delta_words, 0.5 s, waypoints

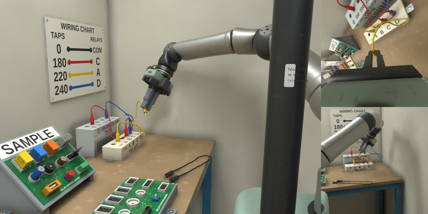R -51 174 984, -45 83 -34, 60 56 57, 12. Base. Camera 343, 0 18 98, 100 0 0

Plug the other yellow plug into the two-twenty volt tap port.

R left 107 up 28 away 60 tipaway 35 ccw 9 tipleft 18 close 11 B500500500
